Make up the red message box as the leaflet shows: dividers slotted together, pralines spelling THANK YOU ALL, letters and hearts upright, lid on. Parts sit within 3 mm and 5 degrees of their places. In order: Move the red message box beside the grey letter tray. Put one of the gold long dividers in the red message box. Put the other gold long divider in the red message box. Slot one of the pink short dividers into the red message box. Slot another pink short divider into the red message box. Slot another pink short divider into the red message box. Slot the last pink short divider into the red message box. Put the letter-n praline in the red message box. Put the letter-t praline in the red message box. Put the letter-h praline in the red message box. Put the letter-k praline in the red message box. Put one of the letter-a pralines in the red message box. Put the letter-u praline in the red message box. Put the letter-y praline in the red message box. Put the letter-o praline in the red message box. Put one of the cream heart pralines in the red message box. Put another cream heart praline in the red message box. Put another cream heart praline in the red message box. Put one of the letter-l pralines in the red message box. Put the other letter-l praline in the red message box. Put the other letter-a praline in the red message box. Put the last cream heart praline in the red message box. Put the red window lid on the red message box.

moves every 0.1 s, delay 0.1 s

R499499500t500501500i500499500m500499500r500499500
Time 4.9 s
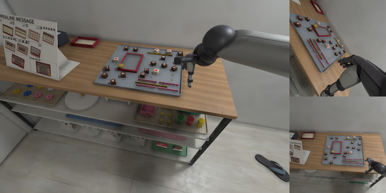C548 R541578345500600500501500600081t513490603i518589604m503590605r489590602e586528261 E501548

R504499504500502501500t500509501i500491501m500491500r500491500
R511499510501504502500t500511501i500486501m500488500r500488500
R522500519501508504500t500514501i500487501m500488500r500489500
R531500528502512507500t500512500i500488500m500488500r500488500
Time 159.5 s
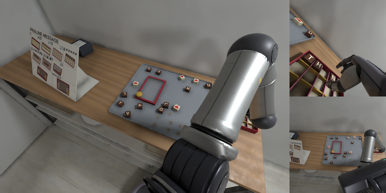C552 R618638337514596526555471578027t513512604i512567605m505536562r492534555e560542313 E454552

R431499509499516506500
R432499509499516506500
R432499509499516505500
R433500509500516505500e450489504
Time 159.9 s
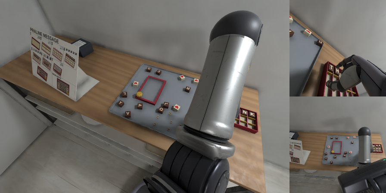C552 R593637341512597522572476566027t513512604i512567605m505537562r492534555e545532314 E454552

R433500509500517505500e445492502
R433500508501517506500e439495499
R433499506501517506500e431498495
R432499504501517505500e425502489
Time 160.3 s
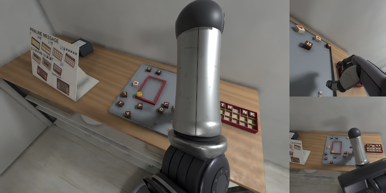C552 R569637345510598519585481549027t513512604i512567605m505537562r492534555e525529315 E454552

R433499504501516505500e424505481
R433501504502516505500e445503480
R434501505503516506500e473497484
R434500504503517506500
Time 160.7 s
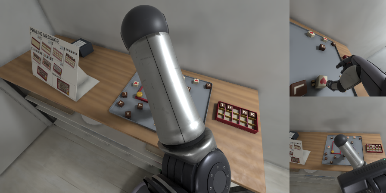C552 R545637347509598519594486531027t513512604i512567605m505537562r492534555e500530310 E454552

R435499503502517506500
R433499502502517505500
R435499502502517504500
R440500502502515504500
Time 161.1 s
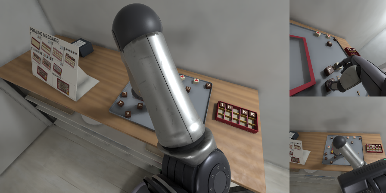C552 R517637349506597522599492507027t513512604i512567605m505536562r492534555e497529308 E454552

R449502502502513504500
R460506502502510503500
R471510501502507502500
R481512500501504501500
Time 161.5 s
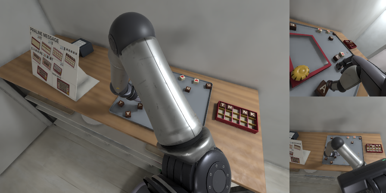C552 R501638350506597523600495493027t513512604i512567605m505536562r492534555e495533310 E454552

R489510500501503501500
R494506499
R497502499
hold
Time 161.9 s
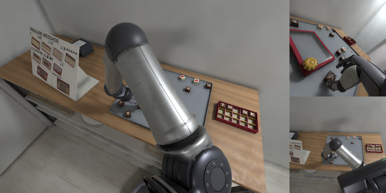C552 R496642350506597524599496488027t513512604i512567605m505536562r492534555e492537311 E454552

hold
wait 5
R501499498
hold
hold
